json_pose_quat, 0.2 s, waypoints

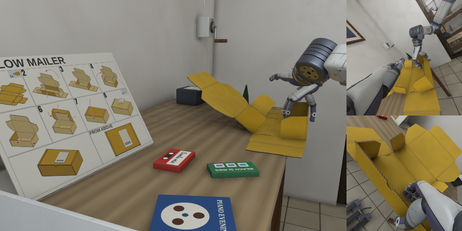R 500 -79 802, -14 -4 -99, 95 29 -14, 62, tips 15 9 125, 20 87 125, 4 83 125, -12 79 122, -28 80 109. L 517 189 910, 14 -41 -90, -31 85 -44, 29, tips 56 -104 74, 26 -142 99, 5 -153 102, -18 -145 97, -40 -121 87. Base. Camera 484 1091 1079, 40 -89 -24, -91 -41 0
{"right": {"position": [0.500, -0.079, 0.802], "rotation": [0.043, -0.595, -0.800, 0.056], "gripper": 0.062, "thumb": [0.015, 0.009, 0.125], "index": [0.020, 0.087, 0.125], "middle": [0.004, 0.083, 0.125], "ring": [-0.012, 0.079, 0.122], "little": [-0.028, 0.080, 0.109]}, "left": {"position": [0.517, 0.189, 0.910], "rotation": [0.035, -0.167, 0.960, -0.221], "gripper": 0.029, "thumb": [0.056, -0.104, 0.074], "index": [0.026, -0.142, 0.099], "middle": [0.005, -0.153, 0.102], "ring": [-0.018, -0.145, 0.097], "little": [-0.040, -0.121, 0.087]}, "base": [0.000, 0.000, 0.000]}

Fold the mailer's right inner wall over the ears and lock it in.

{"right": {"position": [0.498, -0.080, 0.794], "rotation": [0.050, -0.594, -0.800, 0.070], "gripper": 0.077, "thumb": [0.015, 0.001, 0.125], "index": [0.021, 0.092, 0.126], "middle": [0.004, 0.093, 0.125], "ring": [-0.012, 0.092, 0.122], "little": [-0.028, 0.091, 0.108]}, "left": {"position": [0.578, 0.178, 0.879], "rotation": [-0.171, -0.217, 0.939, -0.205], "index": [0.026, -0.144, 0.096], "middle": [0.004, -0.153, 0.102], "ring": [-0.017, -0.145, 0.097], "little": [-0.040, -0.123, 0.085]}}
